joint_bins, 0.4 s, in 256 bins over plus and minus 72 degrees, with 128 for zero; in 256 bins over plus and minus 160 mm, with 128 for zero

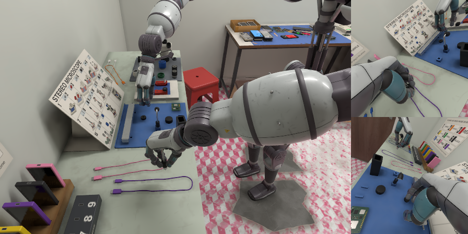R joints 91 42 -104 88 86 -31 -7, 745 -123 887, 0 0 -100, 61 79 0, 33, tips 21 31 153, 34 84 154, 9 84 154. L joints 101 49 -118 85 98 -25 -8, 778 271 913, 0 0 -100, -78 63 0, 4, tips 22 -44 152, 34 -67 154, 9 -71 153. Torso joints 546. Base. Camera 881 694 1478, -24 -72 -65, -95 32 -1

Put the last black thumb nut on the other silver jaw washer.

120 118 142 108 159 111 71 71 128 128 128 128 128 128 128 128 128 128 128 128 128 128 128 128 0 128 128 128 128 128 128 128 128 128 128 128 128 128
